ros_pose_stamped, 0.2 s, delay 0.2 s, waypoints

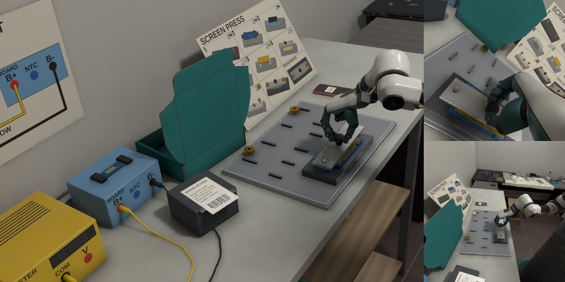R 375 -329 80, 3 -1 -100, 94 -33 3, 17, tips 15 32 124, 23 63 125, 6 65 125, -10 43 56, -22 42 51. Base. Camera 280 760 771, 31 -79 -53, -95 -29 -12
pose: {position: {x: 0.3754, y: -0.3290, z: 0.0797}, orientation: {x: 0.816, y: 0.577, z: 0.009, w: 0.013}}
gripper: {position: 0.0166}
thumb: {thumb_x: 0.0148, thumb_y: 0.0320, thumb_z: 0.1238}
index: {index_x: 0.0234, index_y: 0.0627, index_z: 0.1247}
middle: {middle_x: 0.0057, middle_y: 0.0646, middle_z: 0.1245}
ring: {ring_x: -0.0100, ring_y: 0.0431, ring_z: 0.0557}
little: {little_x: -0.0219, little_y: 0.0420, little_z: 0.0510}
base: {forward: 0.0000, left: 0.0000, turn_left: 0.000}

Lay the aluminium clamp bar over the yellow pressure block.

pose: {position: {x: 0.3750, y: -0.3299, z: 0.0776}, orientation: {x: 0.817, y: 0.577, z: 0.008, w: 0.012}}
gripper: {position: 0.0016}
thumb: {thumb_x: 0.0152, thumb_y: 0.0481, thumb_z: 0.1188}
index: {index_x: 0.0226, index_y: 0.0553, index_z: 0.1228}
middle: {middle_x: 0.0062, middle_y: 0.0556, middle_z: 0.1212}
ring: {ring_x: -0.0101, ring_y: 0.0434, ring_z: 0.0554}
little: {little_x: -0.0215, little_y: 0.0420, little_z: 0.0511}
base: {forward: 0.0000, left: -0.0003, turn_left: 0.000}
